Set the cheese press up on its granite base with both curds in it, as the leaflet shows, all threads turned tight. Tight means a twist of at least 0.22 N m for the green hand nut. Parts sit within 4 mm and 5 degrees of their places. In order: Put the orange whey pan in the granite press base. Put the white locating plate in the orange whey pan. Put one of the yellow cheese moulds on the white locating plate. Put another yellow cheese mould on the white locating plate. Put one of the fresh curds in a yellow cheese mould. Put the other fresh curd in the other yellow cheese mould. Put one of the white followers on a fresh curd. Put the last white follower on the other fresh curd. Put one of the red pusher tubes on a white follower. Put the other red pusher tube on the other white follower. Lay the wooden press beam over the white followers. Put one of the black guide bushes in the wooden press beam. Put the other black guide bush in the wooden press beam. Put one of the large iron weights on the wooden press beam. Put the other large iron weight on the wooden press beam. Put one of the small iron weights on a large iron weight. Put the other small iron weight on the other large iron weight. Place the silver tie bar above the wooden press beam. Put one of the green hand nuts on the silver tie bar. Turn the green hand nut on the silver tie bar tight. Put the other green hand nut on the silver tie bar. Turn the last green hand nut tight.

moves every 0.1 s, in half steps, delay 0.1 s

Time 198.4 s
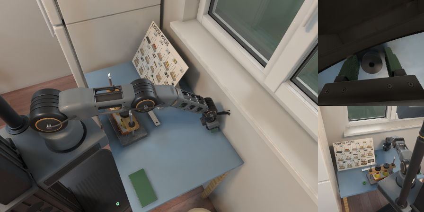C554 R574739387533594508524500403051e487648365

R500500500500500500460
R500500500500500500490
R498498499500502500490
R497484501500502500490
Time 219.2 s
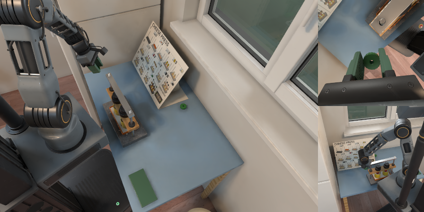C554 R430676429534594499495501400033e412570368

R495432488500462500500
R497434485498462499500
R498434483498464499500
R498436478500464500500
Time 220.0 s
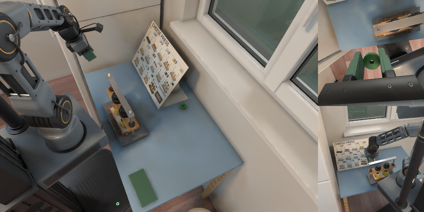C554 R430650420530594516546501411033e411567337

R525464452498462499500
R530474451500462500500
R535482446500462500500
R538490446498462499500
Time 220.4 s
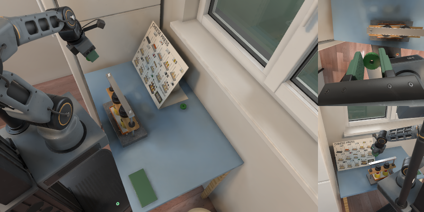C554 R436643410524594524568501427033e406571320

R540500449498462499500
R542506450500462500500
R543512449500462500500
R546516448499462497500
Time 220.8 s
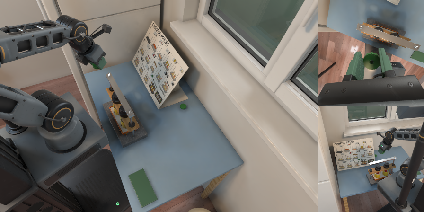C554 R445643399516594530586501449033e393575315

R548520449499462497500
R548524452498462499500
R549530450498462499500
R549536450498462499500
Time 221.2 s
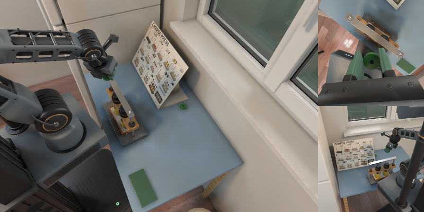C554 R455648388508594533597501474033e383575325

R551540451498462499500
R553546452498462499500
R552554454498462499500
R548564456498462499500
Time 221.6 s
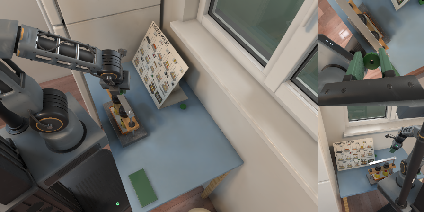C554 R466657377499594534600501502033e392569340

R538564466498468499500
R524556479498476499500
R509538492498484499500
R502518497
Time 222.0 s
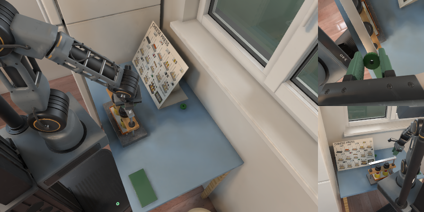C554 R472669371492594533597501523033e411567345

hold
hold
hold
R499502502
R500506500
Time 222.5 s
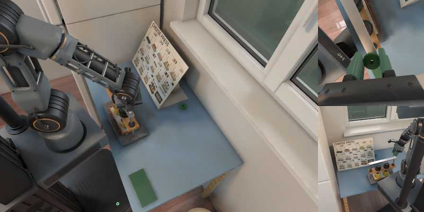C554 R472670371491594533597500524033e413567346

R500510500
R500512500
R500512500
R500512500
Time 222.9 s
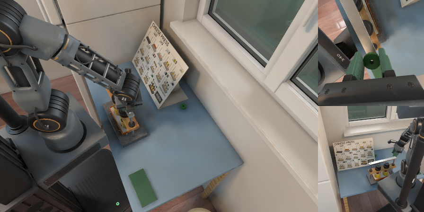C554 R472672371491594533597501524033e415567346

R500512500
R500512500501500498500
R500512500
R500512500
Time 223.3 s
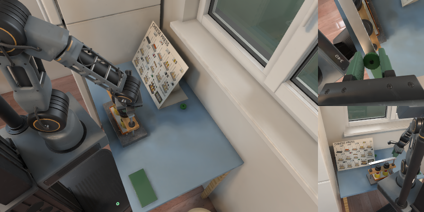C554 R472674371492594533597500524033e417567346

R500512500
R500510500
R500506500
hold
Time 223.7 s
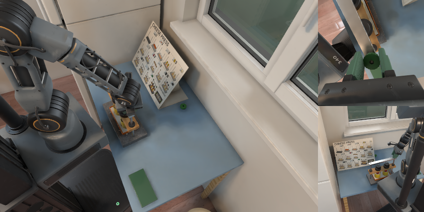C554 R472677370492594533597500524033e419567346

hold
R499502502500500500511
hold
hold
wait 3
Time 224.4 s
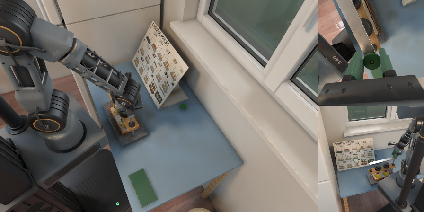C554 R472677371492594533597500524044e420567346

R501500498494500499500
R501502494481500496500
R502504492473500494500
R502504492470500492500
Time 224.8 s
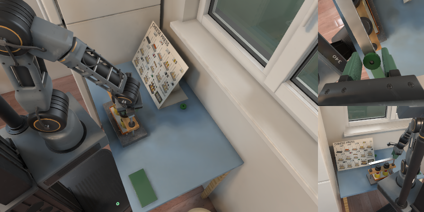C554 R472678370493596527597500524044e419567347

R502504492470500492500
R502504492470500492500
R502502492476500493500
R502502497486500497500
